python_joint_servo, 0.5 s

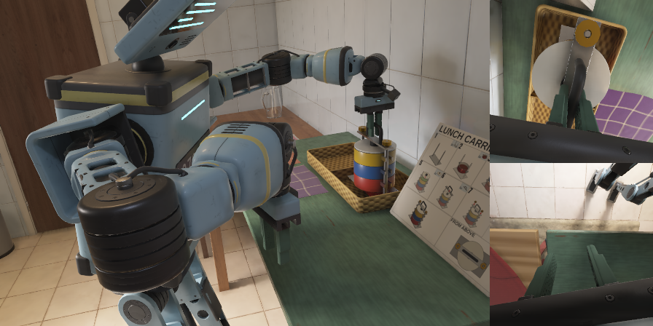R joints 106 58 -96 136 95 -88 42, 297 -226 1067, -1 -1 -100, -58 81 0, 45. L joints 107 50 -102 69 97 -87 -50, 544 418 1077, 1 0 -100, -93 -36 -1, 11. Torso joints 517. Base. Camera 398 -837 1482, -21 91 -36, 98 18 -11
right.servo_j([1.855, 1.015, -1.683, 2.373, 1.654, -1.535, 0.731])
right.gripper.move(0.045)
left.servo_j([1.870, 0.867, -1.782, 1.206, 1.696, -1.523, -0.874])
left.gripper.move(0.011)
torso.move(0.517)
base.move(0.000, 0.000, 0.000)

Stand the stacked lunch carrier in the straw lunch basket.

right.servo_j([1.848, 1.018, -1.688, 2.372, 1.650, -1.531, 0.727])
left.servo_j([1.849, 0.866, -1.775, 1.208, 1.686, -1.517, -0.871])
left.gripper.move(0.000)
torso.move(0.519)
